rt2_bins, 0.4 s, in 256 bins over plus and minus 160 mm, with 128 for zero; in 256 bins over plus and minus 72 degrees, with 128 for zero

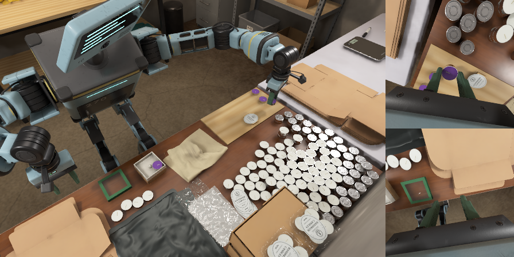R 464 -275 121, 0 -1 -100, 1 -100 1, 50. L 562 578 76, -1 0 -100, 27 -96 0, 36. Base. Camera 988 -159 789, -53 38 -76, 60 80 -2

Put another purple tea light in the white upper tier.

0 128 128 128 128 128 128 139 123 42 136 128 128 128 181 128 128 128
